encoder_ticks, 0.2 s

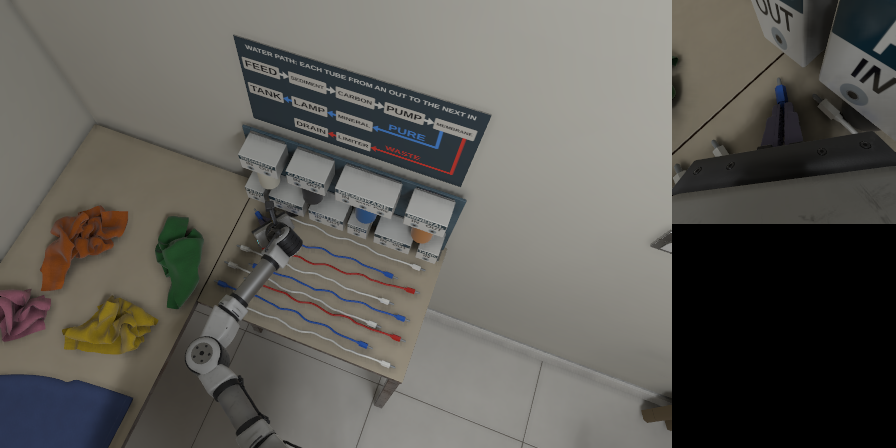R joints -58 81 90 80 143 75 -78, 909 300 16, 47 53 -70, 75 -66 0, 4. Torso joints 546. Base. Camera 302 -85 1535, 39 10 -91, 24 -97 -1
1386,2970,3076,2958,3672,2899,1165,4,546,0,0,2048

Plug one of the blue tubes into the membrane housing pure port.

1369,2976,3073,2985,3664,2900,1177,0,546,0,0,2048
